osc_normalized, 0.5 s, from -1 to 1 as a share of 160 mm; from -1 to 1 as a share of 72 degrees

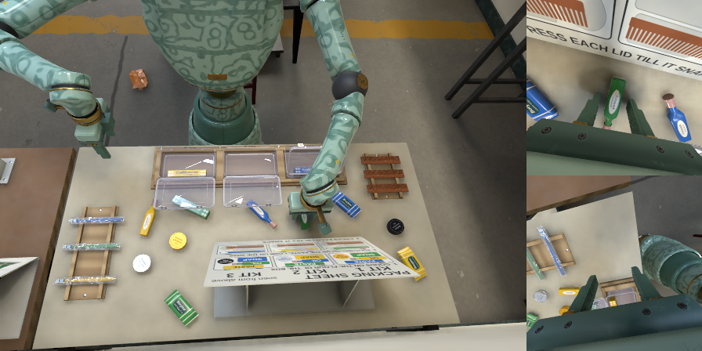R 396 -290 132, 1 0 -100, -100 0 -1, 60. L 574 245 10, 0 0 -100, 1 -100 0, 46. Base. Camera 876 56 883, -44 8 -89, 6 100 6

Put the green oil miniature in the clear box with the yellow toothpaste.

[0.000, 0.000, 0.000, 0.000, 0.000, 0.000, -0.09, 0.002, 0.000, 0.069, 0.000, 0.000, 0.000, 0.75, 0.000, 0.000, 0.000]
